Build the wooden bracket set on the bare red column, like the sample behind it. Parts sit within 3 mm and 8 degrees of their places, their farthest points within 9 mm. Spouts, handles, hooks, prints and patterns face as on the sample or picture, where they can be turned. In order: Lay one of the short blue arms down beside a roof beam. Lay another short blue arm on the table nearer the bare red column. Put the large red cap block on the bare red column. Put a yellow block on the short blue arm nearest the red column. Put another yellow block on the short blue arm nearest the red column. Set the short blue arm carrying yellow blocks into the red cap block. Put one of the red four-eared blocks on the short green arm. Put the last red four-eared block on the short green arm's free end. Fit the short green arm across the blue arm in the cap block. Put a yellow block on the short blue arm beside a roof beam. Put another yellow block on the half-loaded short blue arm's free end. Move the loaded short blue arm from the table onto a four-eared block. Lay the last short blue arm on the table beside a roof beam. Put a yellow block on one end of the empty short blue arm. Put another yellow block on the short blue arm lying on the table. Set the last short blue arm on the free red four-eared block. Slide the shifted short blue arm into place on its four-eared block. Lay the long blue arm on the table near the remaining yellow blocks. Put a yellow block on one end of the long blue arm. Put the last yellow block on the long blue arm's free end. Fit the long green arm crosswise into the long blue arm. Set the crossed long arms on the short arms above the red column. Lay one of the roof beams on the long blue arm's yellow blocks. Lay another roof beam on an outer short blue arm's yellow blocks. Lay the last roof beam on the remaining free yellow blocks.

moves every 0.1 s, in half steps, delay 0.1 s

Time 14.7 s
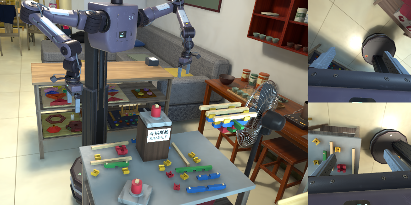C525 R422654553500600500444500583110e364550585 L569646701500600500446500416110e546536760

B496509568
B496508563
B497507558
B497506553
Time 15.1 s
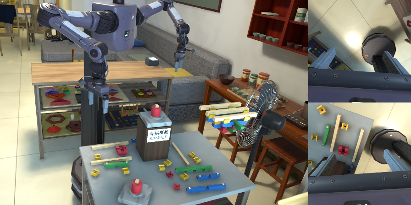C525 R451654557500600500427500569110e388550575 L563646733500600500465500406110e528536785

B497506548
B498505541
B498504534
B499503527
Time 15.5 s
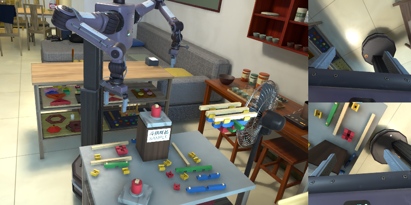C525 R470654562500600500418500557110e405550572 L555646753500600500480500402110e513536800

B499503520
B499502513
B499501506
hold
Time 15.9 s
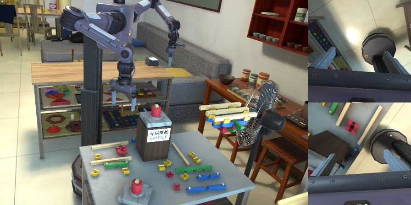C525 R479654566500600500414500551110e413550571 L550646762500600500487500401110e505536806

hold
hold
hold
hold
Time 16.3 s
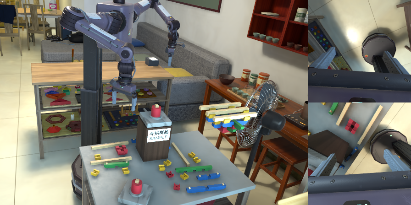C525 R479654566500600500414500551110e413550571 L550646762500600500487500401110e505536806

R507486513492498497460
R520478526485492493460
R536486548483484494460
R550500568483476500460
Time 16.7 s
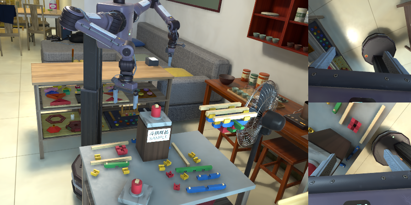C525 R481652569503600494413505549104e413550571 L550646762500600500487500401110e505536806

R557528573484472501460
R556554569484472501460
R550570557483474500461
R546578544482472498500
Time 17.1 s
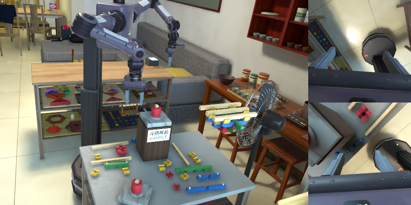C525 R493657584505598483405510529070e432557563 L550646763500600500487500401110e505536806

R555572536482470498500
R568560532479470498500
R576548526477470500500e619560521
R579540521477470500500
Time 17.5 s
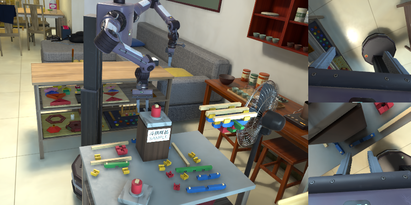C525 R506674592511595470401513506031e458571561 L550646762500600500487500401110e505536806

R573536509476470498500
R561536502476470498500
R550536491476472501500
R541538482475472503500
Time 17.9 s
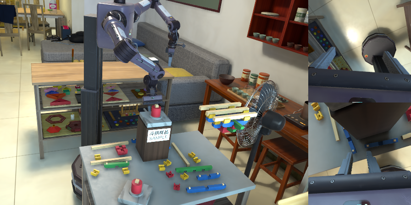C525 R523683595520588456403512480031e477581568 L550646763500600500487500401110e505536806

R533540476475474503500
R527542473475476503500
R521544476475480500500
R514542480479488496500
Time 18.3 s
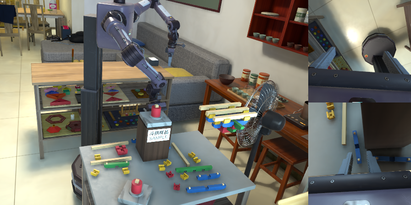C525 R531692590527578444409503460031e485587574 L550646763500600500487500401110e505536806

R507536487487494496500
R503528494494498497500
R501516499
hold
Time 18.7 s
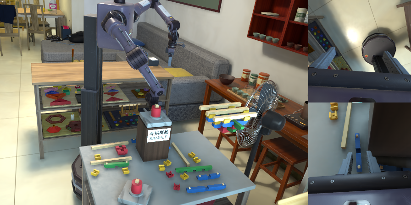C525 R534701587532571438411500454031e490591579 L550646763500600500487500401110e505536806

R497500500500500500500
hold
R499502501
R501516504e517506514
R504532504500498500500
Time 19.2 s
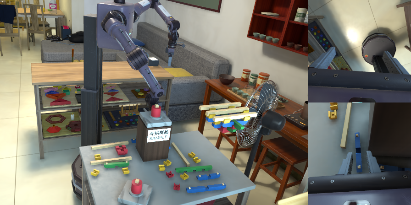C525 R534702586532571437411500454031e490592580 L550646763500600500487500401110e505536806

R503536503
R499534501500500500469
R497526500
R499514499
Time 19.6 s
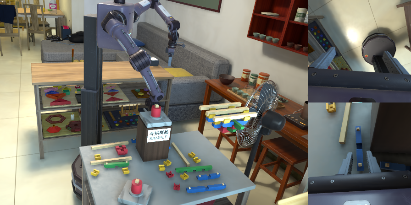C525 R535709587533571437412500453031e493596585 L550646763500600500487500401110e505536806

hold
R497500500
R497500500
hold
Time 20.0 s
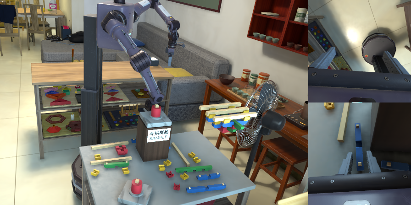C525 R535711587533571437412500453031e494597586 L550646763500600500487500401110e504536806

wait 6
R499498499
hold
hold
hold
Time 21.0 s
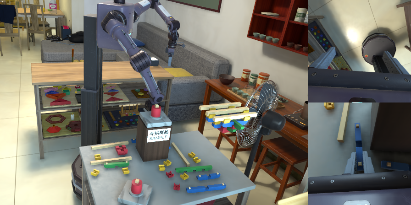C525 R535711587533571437412500453014e494597586 L550646763500600500487500401110e504536806

R499486499
R499472499
R499458499
R500448500
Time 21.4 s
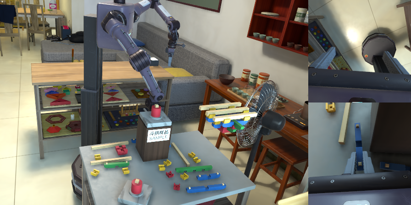C525 R535707587533571438412500453014e493595584 L550646763500600500487500401110e504536806

R509450497
R524456496
R550468499500498500500
R566480502500494500500
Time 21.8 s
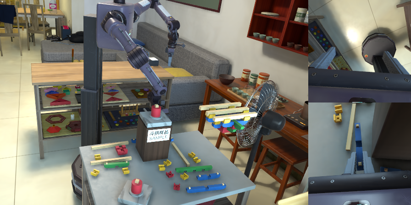C525 R539697587533571438412500453014e491590580 L550646763500600500487500401110e504536806

R565492501500484500500
R552502496500474500500
R547504493499470499500
R543506492500470497500
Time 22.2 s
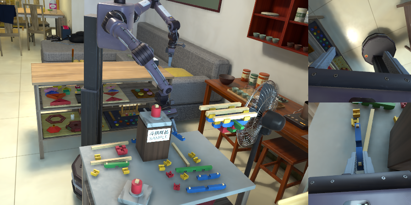C525 R553696586541571443419499441014e496586581 L550646763500600500487500401110e505536806

R543512492501476499500e513490507
R540516492500484500500e506510509
R524520496e501520510
R510520499e500522511
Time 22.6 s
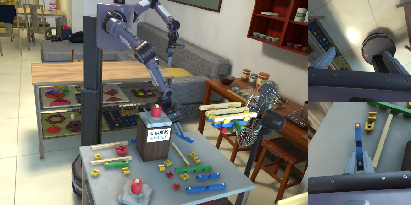C525 R563700585550571450429500429014e499584583 L550646763500600500487500401110e504537806

R503510500501500499500
hold
hold
hold
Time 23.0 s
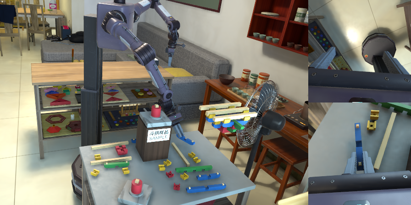C525 R564702585550571450430500429014e498586584 L550646763500600500487500401110e504536806

R501518499
R503538497497500500500
R500538500
R499528501
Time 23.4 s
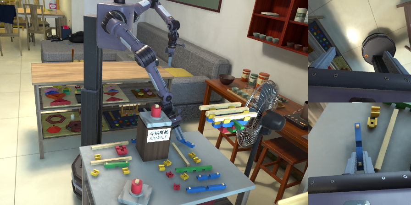C525 R564707584550570449430499429014e499590587 L550646763500600500487500401110e504536806

R497520500
R496512499
R499504499e496512504
hold
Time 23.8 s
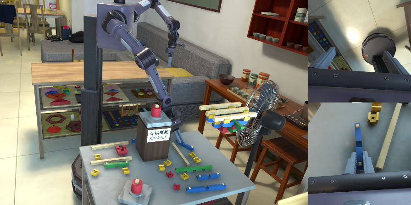C525 R564711584550570449430499429014e499594590 L550646763500600500487500401110e504536806

hold
hold
R497498500500500500511
hold
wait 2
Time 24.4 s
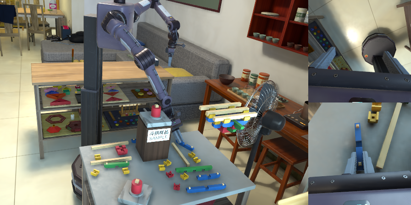C525 R564711584550570449429499429014e499594589 L550646763500600500487500401110e505536806

R499498499
hold
hold
hold
R497474500
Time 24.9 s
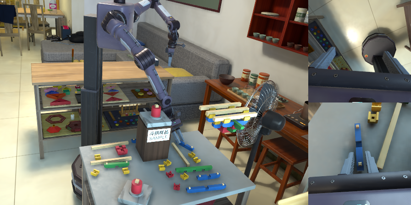C525 R564711584550570449429499429025e499594589 L550646763500600500487500401110e505536806

R497448500500500500506
R497438503500492503500
R491438511501480504500e474456453
R477436528503472506500e454458444
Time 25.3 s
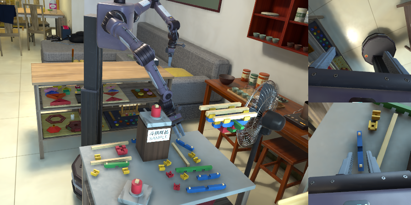C525 R564701585552571452433498426031e498587584 L550646763500600500487500401110e505536806

R461438546503468509500e444462446
R444454555503466509500e443474456
R429472553503464509500e437484461
R413490534503464509500e424490462
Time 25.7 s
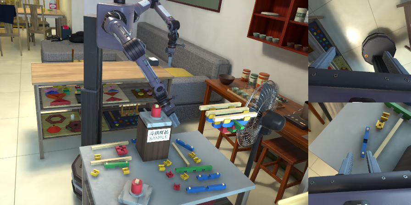C525 R554689595557575467454497412031e485579572 L550646763500600500487500401110e504536806

R404500513503464509500e410494465
R401506496503464509500e403490469
R401508488503464509500e405486478
R404510482503464509500e412480485
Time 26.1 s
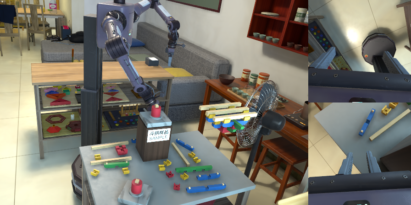C525 R533689598558580485479496402031e466576563 L550646763500600500487500401110e504537806

R405512478503464509500e431468489
R405512478503464509500e441466494
R407514473503466509500
R407518468501466510500
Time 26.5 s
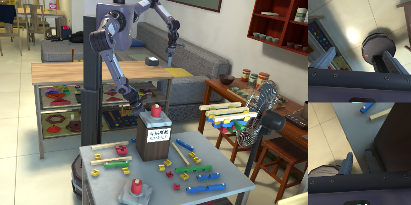C525 R512692593554584502507498400031e449570561 L550646762500600500487500401110e505536806

R416520462503466509500
R450526457503478506500
R486534455
R505534470
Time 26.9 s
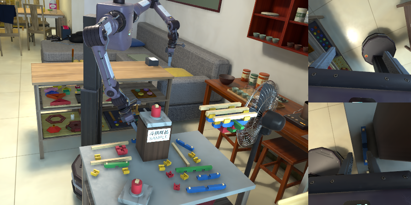C525 R498697583549586513527500404031e442565561 L550646762500600500487500401110e505537806

R504528487
R501514496
hold
R497498503500500500500
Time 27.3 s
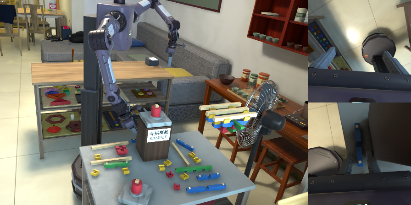C525 R499702580548587513526500404031e446569561 L550646762500600500487500401110e505537806

hold
hold
R500498500
R497506500
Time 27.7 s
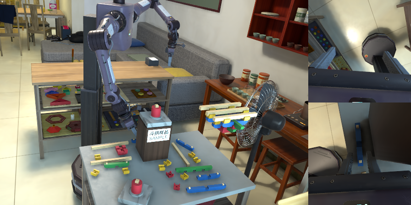C525 R499702580548587513526500404031e446569561 L550646762500600500487500401110e505537806

R492524500
R492534500e518530504
R494534500
R496530501499500501469
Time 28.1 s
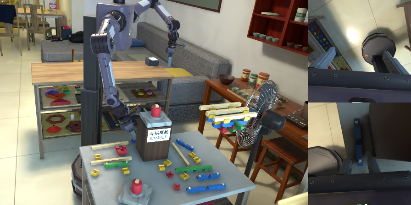C525 R498708580548587514526500404031e449573561 L550646762500600500487500401110e505536806

R500520503
R499510501
hold
hold
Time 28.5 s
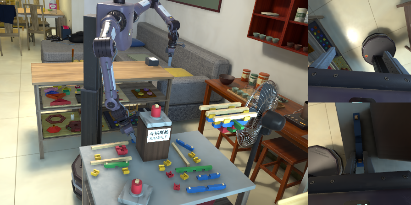C525 R498712580548587513527500404014e451577562 L550646762500600500487500401110e505536806

hold
R497486500
R499470501
R500456500
